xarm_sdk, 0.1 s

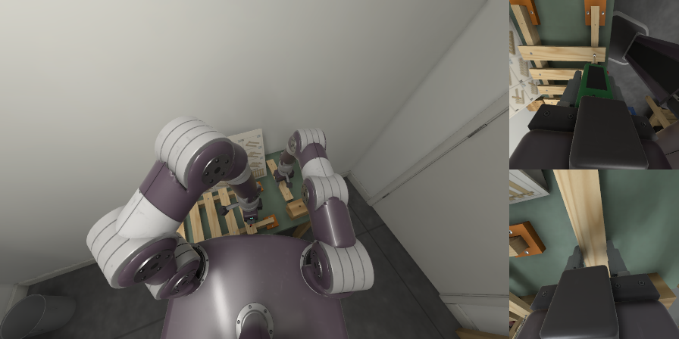R 506 -152 39, 0 0 -100, 34 -94 0, 44. L 257 19 221, 1 0 -100, -99 -17 -1, 46. Base. Camera 13 -1 903, 56 0 -83, 0 -100 0
right.set_servo_cartesian([505.9, -152.1, 38.5, 179.8, 0.0, 19.7])
right.set_gripper_position(399)
left.set_servo_cartesian([257.0, 18.7, 221.3, -179.2, -0.2, -80.3])
left.set_gripper_position(417)
base.move(0.0, 0.0, 0.0)

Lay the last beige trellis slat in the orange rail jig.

right.set_servo_cartesian([506.1, -152.1, 38.9, 179.7, 0.0, 19.7])
right.set_gripper_position(310)
left.set_servo_cartesian([256.6, 18.9, 218.5, -179.2, -0.4, -80.4])
left.set_gripper_position(329)
